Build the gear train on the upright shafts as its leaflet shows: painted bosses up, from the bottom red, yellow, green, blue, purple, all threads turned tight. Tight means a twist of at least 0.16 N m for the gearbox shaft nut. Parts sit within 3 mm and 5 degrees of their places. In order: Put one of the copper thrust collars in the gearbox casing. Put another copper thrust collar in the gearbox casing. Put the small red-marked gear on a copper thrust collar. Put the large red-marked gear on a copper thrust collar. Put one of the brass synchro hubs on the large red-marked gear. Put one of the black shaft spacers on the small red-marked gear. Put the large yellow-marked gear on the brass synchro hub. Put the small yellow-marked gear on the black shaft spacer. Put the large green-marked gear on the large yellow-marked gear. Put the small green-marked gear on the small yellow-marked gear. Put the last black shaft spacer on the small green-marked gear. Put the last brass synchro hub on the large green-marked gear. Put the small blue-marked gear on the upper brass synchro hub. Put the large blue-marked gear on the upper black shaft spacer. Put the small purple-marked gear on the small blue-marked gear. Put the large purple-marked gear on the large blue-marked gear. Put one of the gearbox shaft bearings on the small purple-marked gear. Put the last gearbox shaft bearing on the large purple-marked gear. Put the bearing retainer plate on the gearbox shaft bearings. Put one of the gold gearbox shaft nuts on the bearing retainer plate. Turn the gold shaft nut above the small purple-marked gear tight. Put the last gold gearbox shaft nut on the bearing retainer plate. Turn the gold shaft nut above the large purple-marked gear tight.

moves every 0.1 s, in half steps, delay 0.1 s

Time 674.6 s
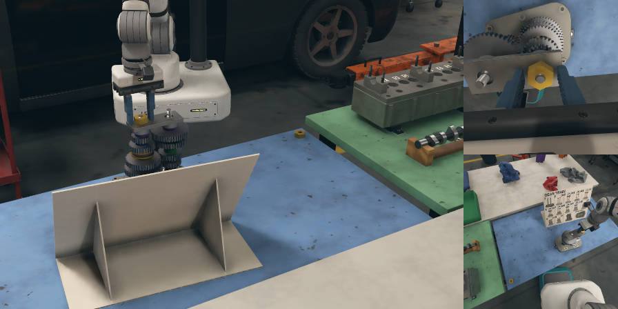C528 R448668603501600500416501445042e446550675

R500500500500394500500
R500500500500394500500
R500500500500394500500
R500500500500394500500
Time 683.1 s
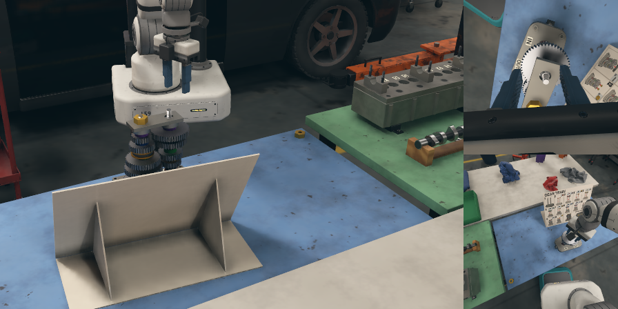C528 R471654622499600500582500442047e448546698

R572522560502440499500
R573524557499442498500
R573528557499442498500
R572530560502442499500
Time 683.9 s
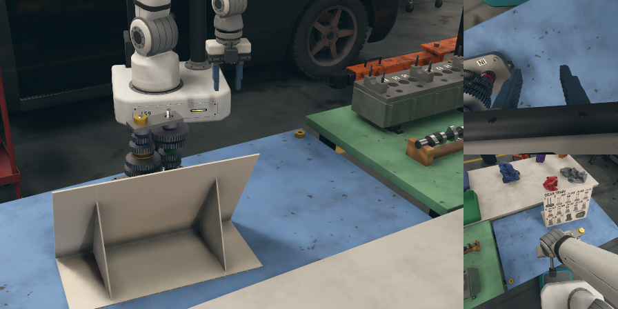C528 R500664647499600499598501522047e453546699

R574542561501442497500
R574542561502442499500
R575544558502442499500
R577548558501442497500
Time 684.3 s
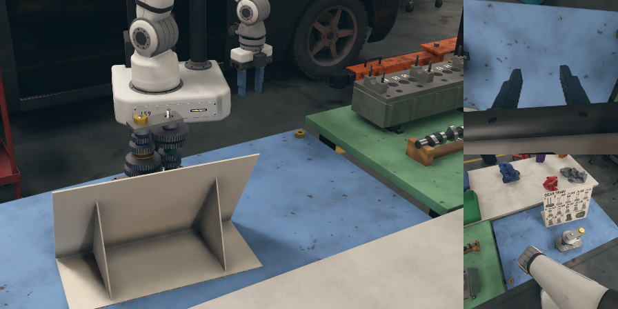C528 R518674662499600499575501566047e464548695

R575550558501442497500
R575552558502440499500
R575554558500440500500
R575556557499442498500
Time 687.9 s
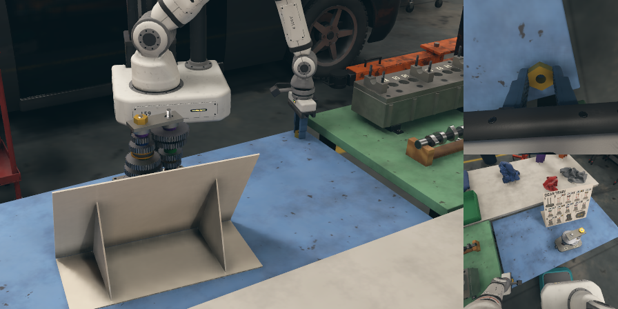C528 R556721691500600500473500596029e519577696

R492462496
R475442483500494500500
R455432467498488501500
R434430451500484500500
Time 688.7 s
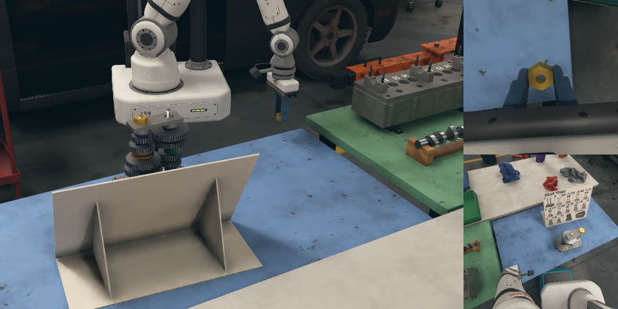C528 R537699678501600500457500591029e494559691

R409446434498476501500
R407446435498474501500
R407448435501474502500
R409448434499472503500
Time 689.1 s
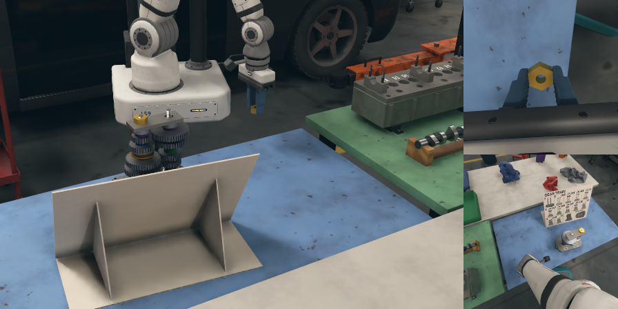C528 R518687663501600500442501581029e473550689

R409446432499470503500
R409444434499468503500
R411444434499466503500
R411446432499466503500
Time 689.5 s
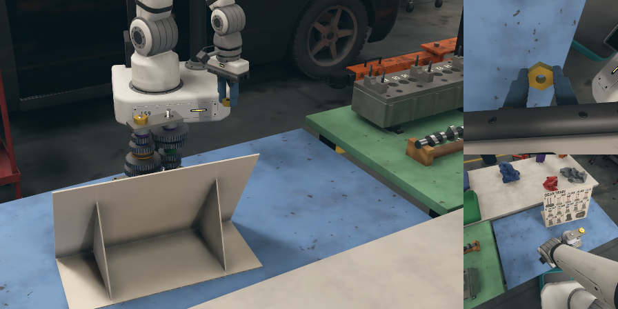C528 R498675649501600501425500566029e456547694

R410446430499466503500
R411448427499464503500
R415454426499464503500
R427466430499470503500
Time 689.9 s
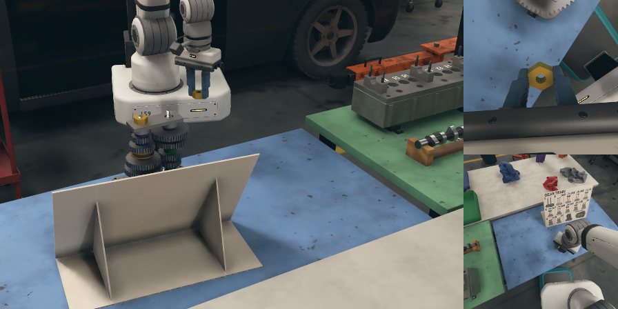C528 R479664634501600500410501545029e449546699

R442480438501478502500
R461492450501486502500
R478500461498490501500
R490502478
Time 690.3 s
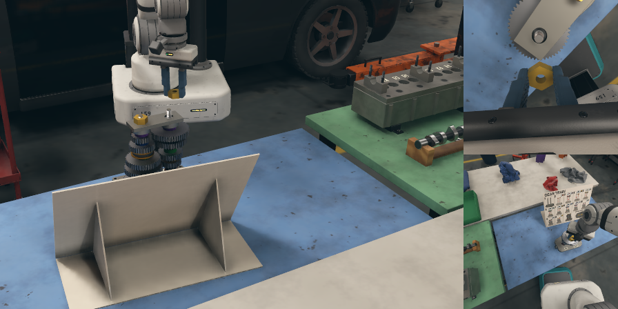C528 R466659621501600501404500528029e449546694

hold
hold
hold
R497500486
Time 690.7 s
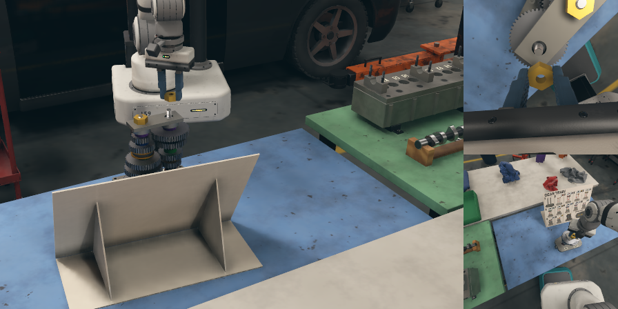C528 R465659618500600500403500526029e449546692

R493502475
R493508473
R495510480
R499510490
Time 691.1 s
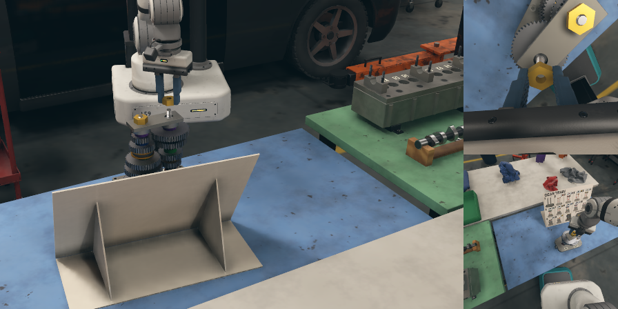C528 R464660613501600500403501526029e449547688

R499510496
R499512498
R500512500
R500514500
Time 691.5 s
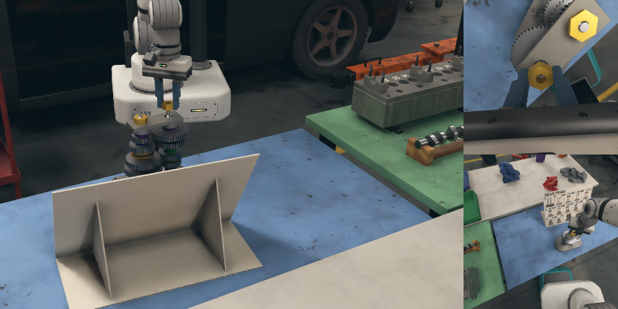C528 R464663612500600500403500526029e450548685

R500514500
R500514500
R500514500
R500508500
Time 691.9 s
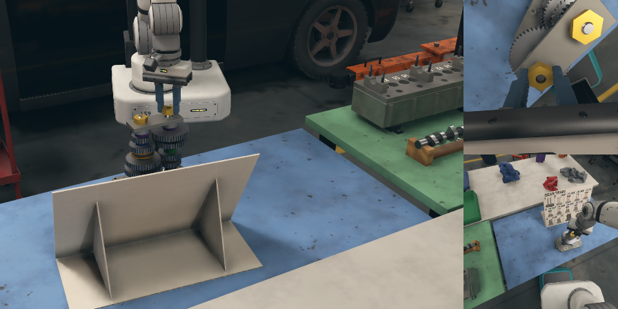C528 R464666612500600500403500526029e450548683

R500506500
hold
hold
R500500500500500500500
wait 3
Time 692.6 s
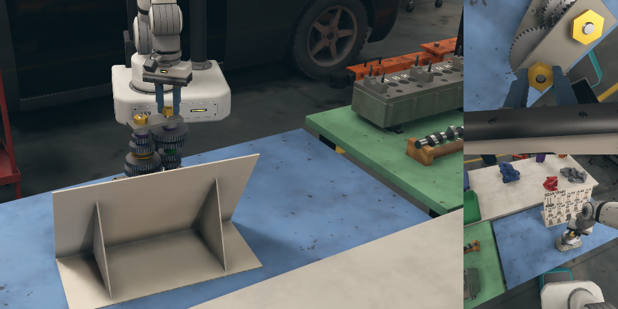C528 R464666612500600500403500526029e450548683

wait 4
R500502500500546500505
R500506500500592500500
R500506500500610500500
R500506500500612500500
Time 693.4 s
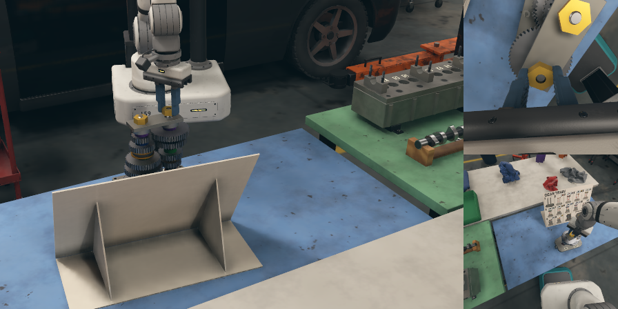C528 R464666612500600500417500556029e450548682

R502506499500612500500
R501506497500610500500
R501506497500610500500
R501506497500612500500
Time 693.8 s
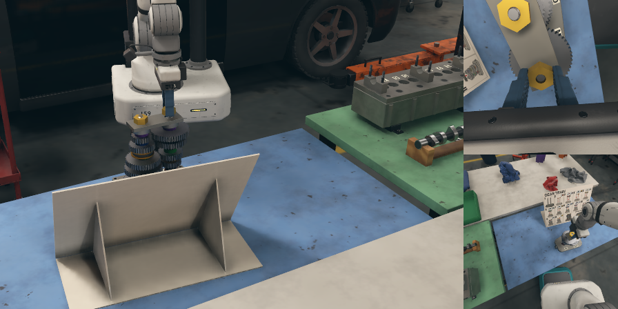C528 R464666612500600500486500599029e450548682

R501506497498612501500
R501506497498612501500
R501504497500612500500
R501504496500610500500
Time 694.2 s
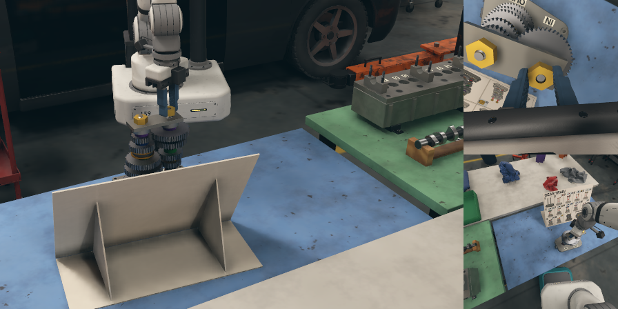C528 R464666613500600500565500576029e450548683

R501504496498610501500
R501504496498612501500
R501504496500612500500
R499504496498612501500
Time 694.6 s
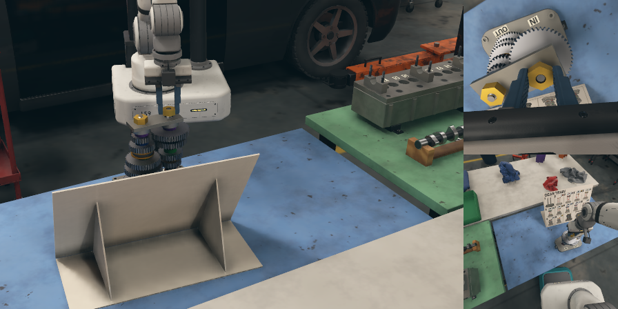C528 R464666613500600500600500503029e450548683

R499504496498612501500
R499504496498610501500
R499504496498610501500
R499504496498612501500
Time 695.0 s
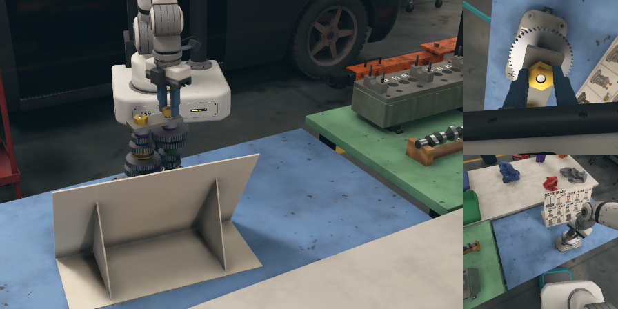C528 R464667613500600500570500428029e450548682

R497504497498612501500
R497504497498612501500
R497504497498612501500
R497504499498610501500
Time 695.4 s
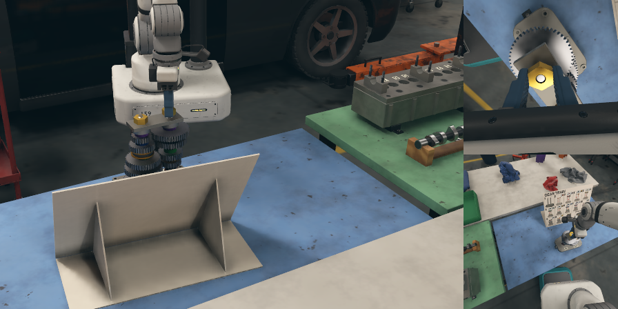C528 R464667612500600500493500400029e450548682

R497504499498610501500
R497504499498604501500
R497504499500566500500
R497502499500524500500
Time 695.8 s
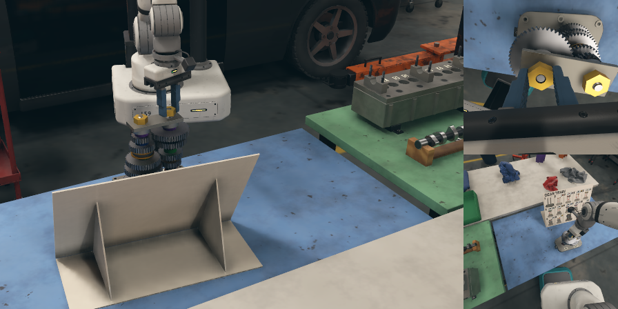C528 R464667612500600500423501436029e450548682

hold
hold
R500500500
hold
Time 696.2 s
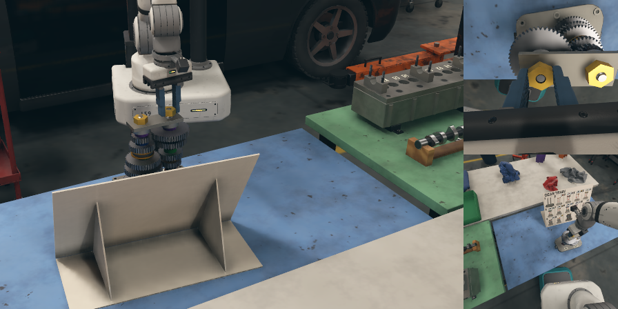C528 R464667612500600501417501444029e450548682

hold
hold
R500500500500500500512
hold
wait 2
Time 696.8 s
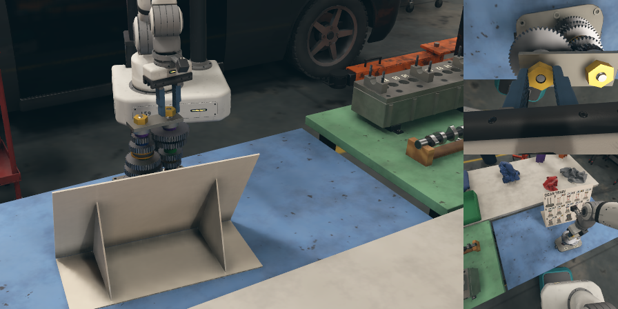C528 R464667612500600501417501444033e450548682

hold
hold
R500500500500484500500
R497502499500442500500
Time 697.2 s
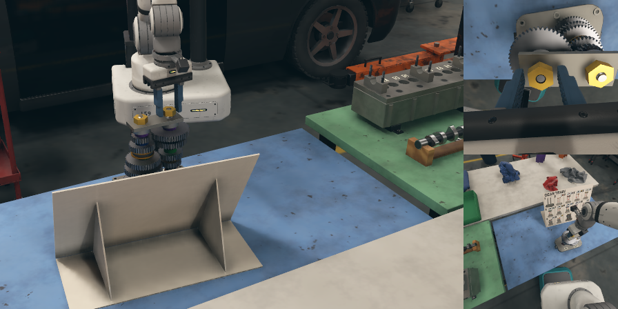C528 R464667612500600501418501443041e450548682

R497502499500408500500
R500502500500396500500
R501500502500394500500
R500500500500394500500
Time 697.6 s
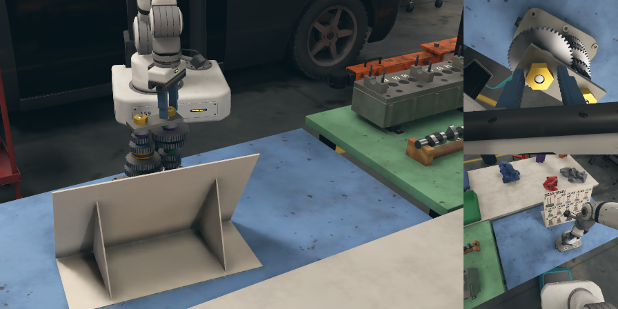C528 R464667612500600500471500404041e450548682

R500498500500394500500
R500498500500394500500
R500500500500394500500
R500500500500394500500
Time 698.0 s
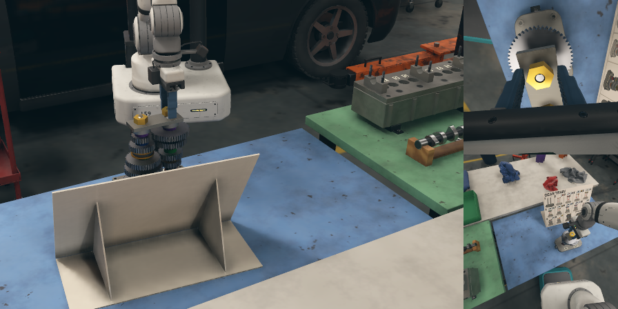C528 R464667612500600500549500413041e450548682

R500500500500394500500
R500500500500394500500
R500500500500394500500
R500500500500394500500
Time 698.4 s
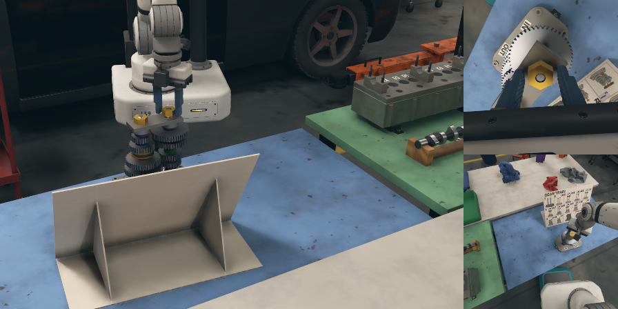C528 R464667612500600500597500475041e450548682

R500500500501394502500
R500498500501394502500
R500498500500394500500
R500500500500394500500
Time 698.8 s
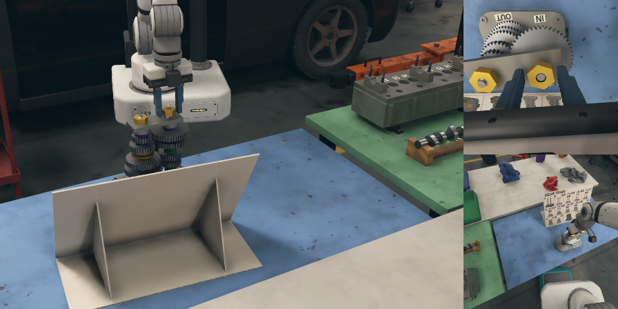C528 R464667612500600500585500553041e450548682

R500500500500394500500
R500500500500394500500
R500500500500394500500
R500500500500394500500
